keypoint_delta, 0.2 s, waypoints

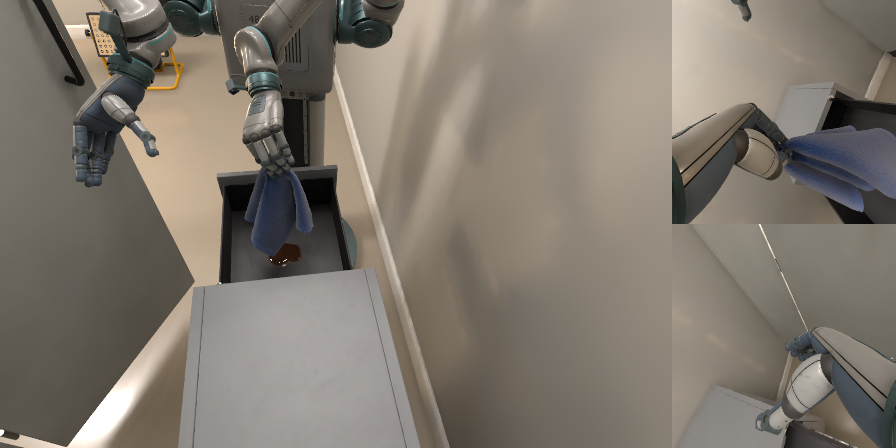R -314 390 417, 38 50 -78, -91 32 -25, 93, tips 15 -10 122, 21 103 119, 4 105 123, -13 105 119, -28 101 98. L -94 489 525, 38 88 -30, 25 21 94, 0, tips 15 -47 118, 18 -62 122, 3 -57 122, -12 -54 120, -27 -56 107. Camera 1419, 4 78 62, 100 -5 0

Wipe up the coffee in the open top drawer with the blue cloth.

R500500500 L500500500501501504499499496t505476486i501522492m501509496l500500500
